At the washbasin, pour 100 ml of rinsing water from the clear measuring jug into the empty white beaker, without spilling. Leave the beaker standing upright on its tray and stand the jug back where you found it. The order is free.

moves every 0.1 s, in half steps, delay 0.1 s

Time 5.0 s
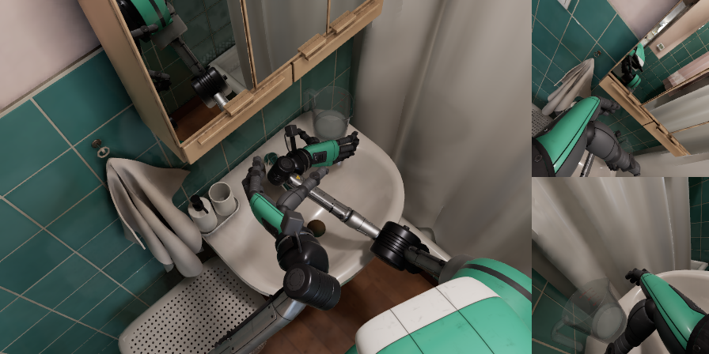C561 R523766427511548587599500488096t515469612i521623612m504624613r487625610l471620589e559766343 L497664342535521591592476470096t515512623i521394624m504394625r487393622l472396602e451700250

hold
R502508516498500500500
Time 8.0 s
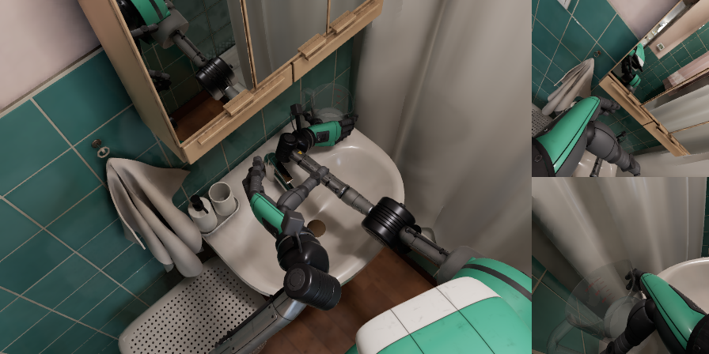C561 R527778449512550586599500486096t515478617i521620614m504607625r488611620l472607600e553749351 L497664342535521591592476470096t515512623i521394624m504394625r487393622l472396602e451700250

Rt501521506i500487506m500482502r500494502
Rt501522504i499488505m500480501r500495502l500497502
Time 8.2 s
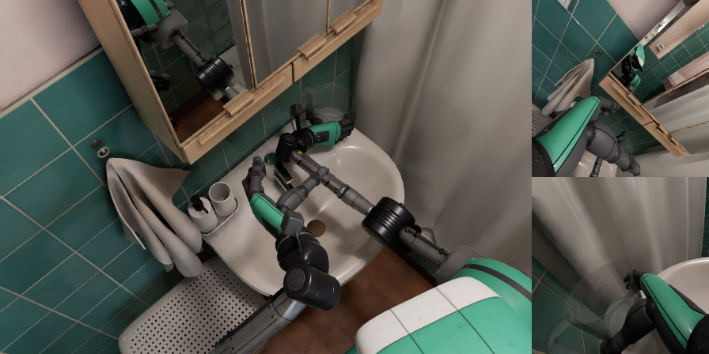C561 R527778449512550586599500486096t516486621i521614616m504607625r488611619l472607600e553749351 L497664342535521591592476470096t515512623i521394624m504394625r487393622l472396602e451700250

Rt499524504i499486506m500478501r500497501l500496503
Rr500494502
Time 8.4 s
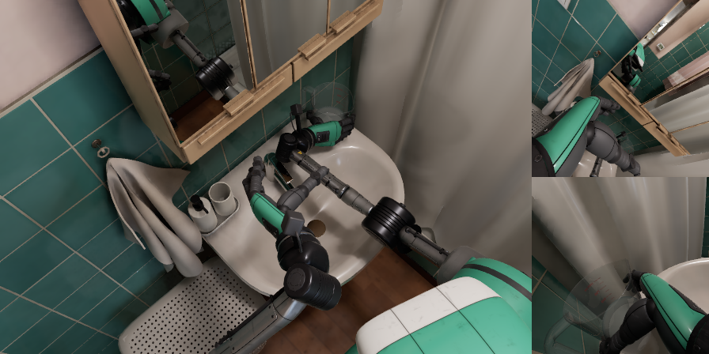C561 R527778449512549586599499486096t516486621i521613617m504605625r488607621l472606601e553748351 L497664342535521591592476470096t515512623i521394624m504394625r487393622l472396602e451700250

Ri499489505
Ri500488505r500497501
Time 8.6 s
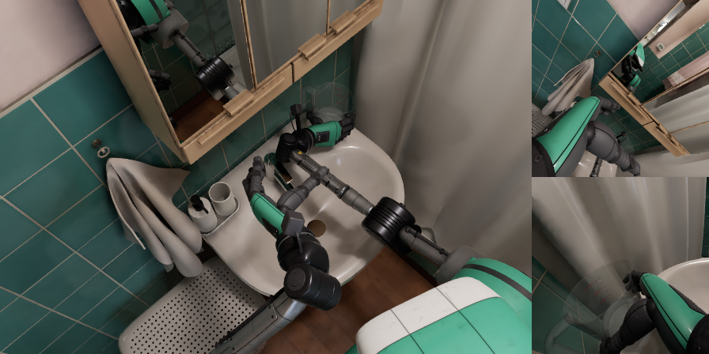C561 R527778449512549586599499486096t516486621i521613618m504605625r488605622l472603603e553748351 L497664342535521591592476470096t515512623i521394624m504394625r487393622l472396602e451700250

R498498500t498524504r500496501
R500492500
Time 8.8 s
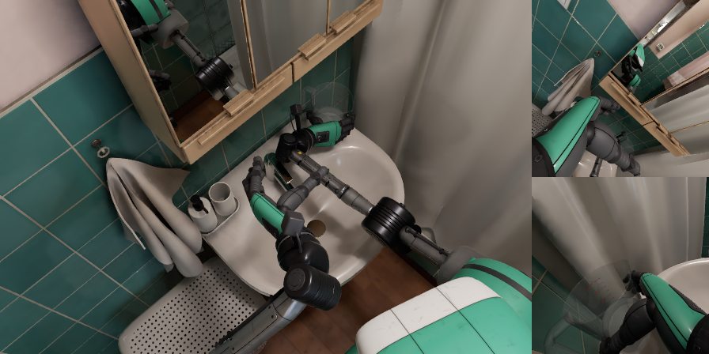C561 R527778449513549586599499486096t516486621i521613618m504605625r487605622l472603603e553748351 L497664342535521591592476470096t515512623i521394624m504394625r487393622l472396602e451700250

R502484500
R503474497t498523503
